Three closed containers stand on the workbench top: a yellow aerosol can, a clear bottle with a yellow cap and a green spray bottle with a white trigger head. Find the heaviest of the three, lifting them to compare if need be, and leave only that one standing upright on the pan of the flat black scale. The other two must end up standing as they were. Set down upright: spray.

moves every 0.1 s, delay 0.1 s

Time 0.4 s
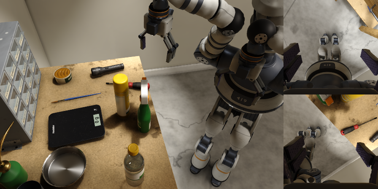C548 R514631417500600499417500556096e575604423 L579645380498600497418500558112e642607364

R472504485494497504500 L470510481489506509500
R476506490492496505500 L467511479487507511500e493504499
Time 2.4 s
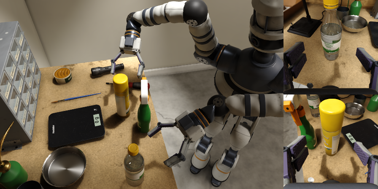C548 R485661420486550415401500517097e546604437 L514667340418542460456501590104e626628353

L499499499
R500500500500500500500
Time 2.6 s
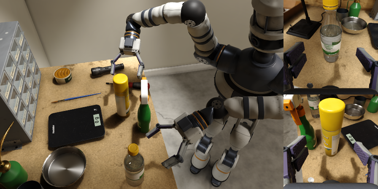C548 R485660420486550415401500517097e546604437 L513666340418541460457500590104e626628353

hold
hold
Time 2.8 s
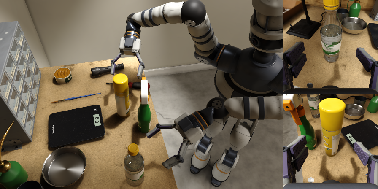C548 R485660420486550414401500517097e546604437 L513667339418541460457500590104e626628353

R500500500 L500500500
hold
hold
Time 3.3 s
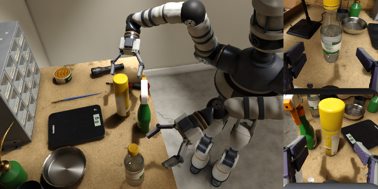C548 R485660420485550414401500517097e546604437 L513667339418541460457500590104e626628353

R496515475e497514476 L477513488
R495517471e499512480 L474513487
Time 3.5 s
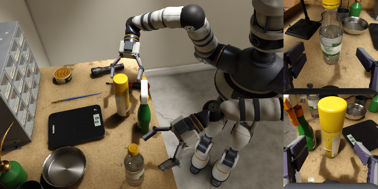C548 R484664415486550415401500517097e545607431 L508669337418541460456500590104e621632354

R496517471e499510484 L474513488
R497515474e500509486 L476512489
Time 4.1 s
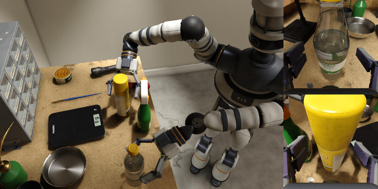C548 R482672401486550415401500516095e544612424 L495676331418541461457500590104e610645360

L495502498
L498501499500500500500
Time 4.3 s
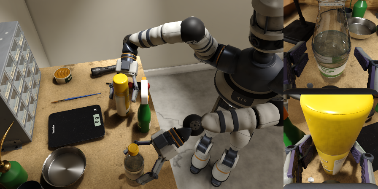C548 R482672400486550414401500516070e545613423 L494676330418541460457500590076e609647361

R500500500
R500500500500500500482 L500500500500500500482
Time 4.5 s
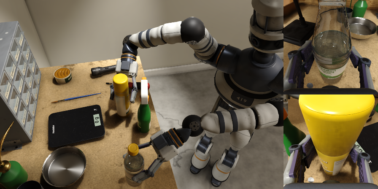C548 R482672400486550414401500516070e545613423 L494676330418541460457500590072e608647361

L500500500
hold
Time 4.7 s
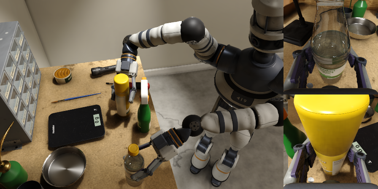C548 R482672400486550414401500516056e545613423 L494676330418541461457500590060e608647361

hold
hold
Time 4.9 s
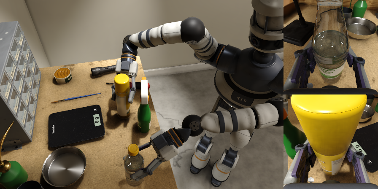C548 R482672400486550414401500516055e545613423 L494676330418540461457500590057e608647361

hold
R500496500 L500496500
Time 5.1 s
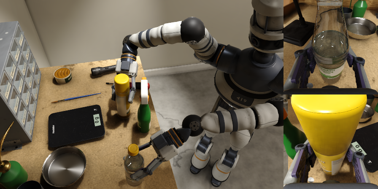C548 R482672400486550414401500516055e544613423 L494676330418540460457500590057e608647361

R500491500 L500491500
R500485500 L500485500
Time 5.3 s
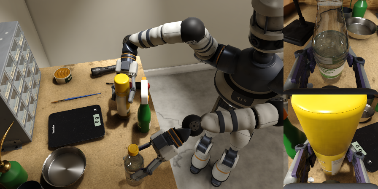C548 R482671400486550415401500516055e545612423 L494675330418541461457500590057e608646361

R501484501 L501483500
R501490501 L501489501
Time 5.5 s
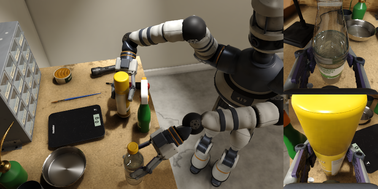C548 R482668400486550415401500516055e546611424 L494672330418541460457500590057e609645362

R500496500
hold
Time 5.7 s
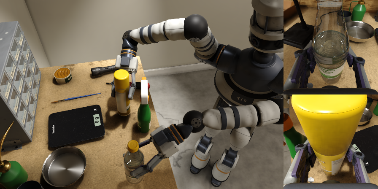C548 R482667400486550415401500516055e547611424 L494671330418541460457500590057e609645362

hold
hold
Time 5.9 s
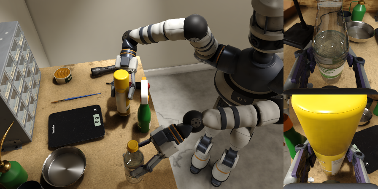C548 R482667400486550414401500516055e547611424 L494671330418541460457500590057e609645362

hold
hold
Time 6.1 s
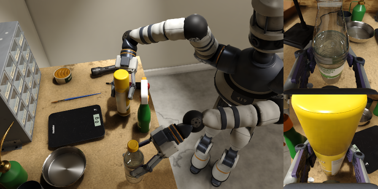C548 R482667400486550414401500516055e547611424 L494671330418541460457500590057e609645362

R500508500 L500508500
R500515500e493507495 L500515500
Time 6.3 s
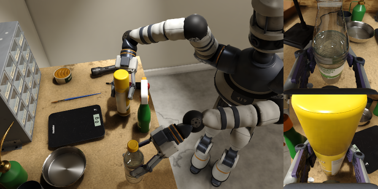C548 R482668400486550414401500516055e546611424 L494671330418540460457500590057e608645362

R500515500 L500516500
R500509500500500500540 L500509500500500500540
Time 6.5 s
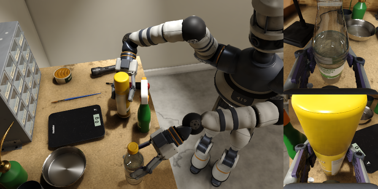C548 R482671400486550414401500516055e545612424 L494675330418541460457500590057e608646362

R501504501501500500540 L501504500500500500540
R501501501501500500540 L501501500500500500540
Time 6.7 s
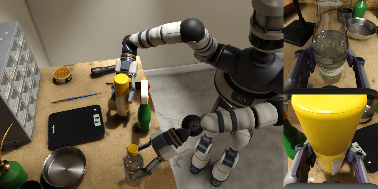C548 R482672400486550414401500516055e544613423 L494676330417540461457500590057e608647362

R501500500500500500540 L501500500500500500540
R501500500500500500540 L501501500500500499540
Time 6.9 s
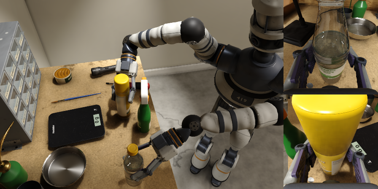C548 R482672400486550414401500516070e544613423 L494676330417540461457500590081e608647362

R500501500500500500526 L500501500500500499523
hold
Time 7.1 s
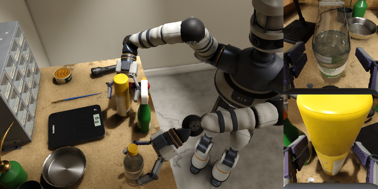C548 R482672400486550414401500516096e544613423 L494676330418541460457500590104e608647362

L500500500
hold
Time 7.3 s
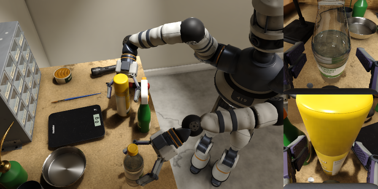C548 R482673400486550414401500516096e544613423 L494676330418541461457500590104e608647362

hold
R502495508 L507496503
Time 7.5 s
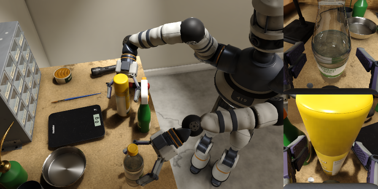C548 R482673400486550414401500516096e544613423 L494676330418541461457500590104e608647362

R504489517 L515492507
R508480526499499500500 L524485512e523471485
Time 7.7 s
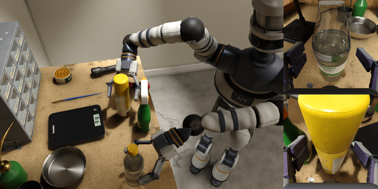C548 R482672402486550415401500516096e544612423 L496676331418541460457500590104e609645361

R512474531498498500500 L529480515
R519468531496497500500 L530474515
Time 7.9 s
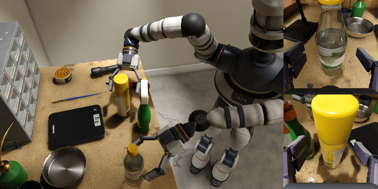C548 R485666409487549414401500515096e546608428 L502671334418541460457500590104e616636357

R526462527494496501460e517481520 L529470514
R532459518493495501460e524483515 L523473512
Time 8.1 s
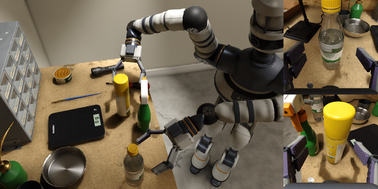C548 R488661413488546412401500514096e547606431 L507667336418540460457500590104e619633356

R534460508493494500460e527485511 L517479508
R530466495493493500500e525489505 L508488504
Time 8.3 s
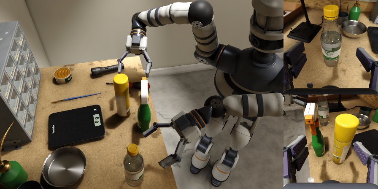C548 R497650417491541409401500510082e555601435 L512661339418541460457500590104e625626355

R523472486493493500470e518495498 L503494501500500500500
R515481480494493500500e511499494
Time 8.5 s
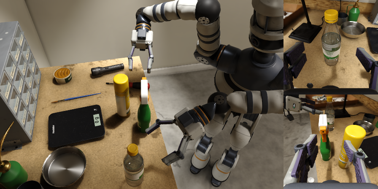C548 R502644414495537407400500506056e559600435 L513659339418541460457500590104e626625355

R509488479495494500500e507501494
R505494486
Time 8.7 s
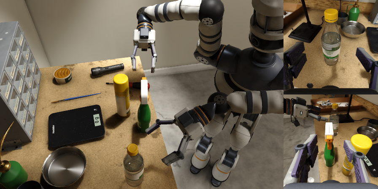C548 R504642410499534406400500501052e561600433 L513660339418541460457500590104e626625355

R502498495
hold
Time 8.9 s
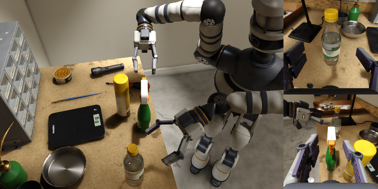C548 R504641409500533406400500500052e561600433 L513660339418541460457500590104e626625355

hold
hold
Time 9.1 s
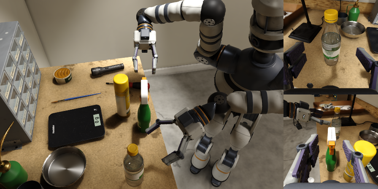C548 R504641409500533406400500500052e561600433 L513660339418541460457500590104e626625355

R500504492500499500500
R500509484
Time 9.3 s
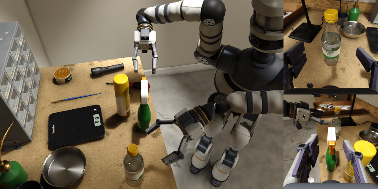C548 R504642408500533406400500500052e561601433 L513660339418541460457500590104e626625355

R501512476500498500500
R501513473
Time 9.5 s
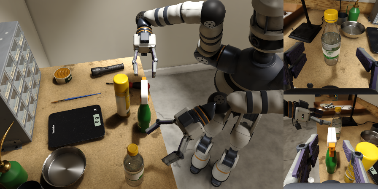C548 R504644403501533406400500499052e561602430 L513660339418541460457500590104e626625355

R500513473500499500500
R500511476500499500500e500509485
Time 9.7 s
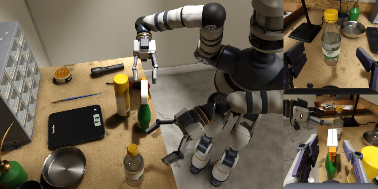C548 R504647397502533406400500498052e561603427 L513660339418541460457500590104e626625355

R500509479
R500507482500500500485
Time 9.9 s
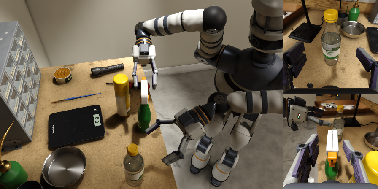C548 R504649393503533406400500497052e561605424 L513660339418541460457500590104e626625355

R500505487
R500503491
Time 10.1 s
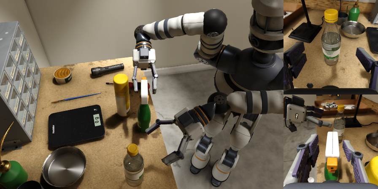C548 R504650390503533406400500497050e562606423 L513660339418541460457500590104e626625355

R500502495
hold
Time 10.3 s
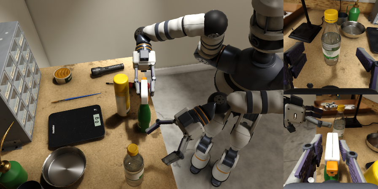C548 R504650389503533406400500497037e562606423 L513660339418541460457500590104e626625355

hold
R500500501500500500483
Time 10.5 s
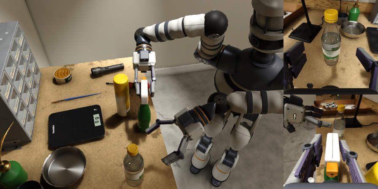C548 R504650389503533406400500497037e562606422 L513660339418541460457500590104e626625355

hold
R500500500
